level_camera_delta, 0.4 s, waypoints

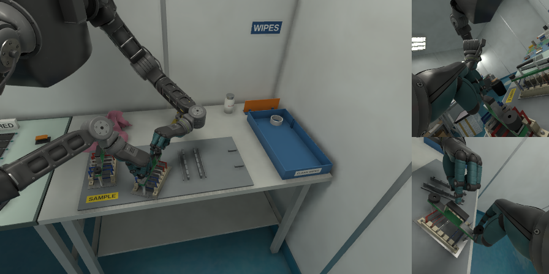R -193 647 578, 0 100 -1, 100 0 -6, 12, tips 15 28 124, 16 66 125, 6 45 63, -10 43 55. L -164 621 661, -48 72 -51, 50 70 52, 0, tips 21 -44 80, 17 -47 124, 6 -44 74, -10 -40 66. Base. Camera 1568, 3 63 77, 100 -5 0

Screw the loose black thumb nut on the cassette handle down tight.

R500502499500500500488t501510498i501491498m500500500r500500500 L500500499t500500500i500500500m501500501r500500500 B500500500
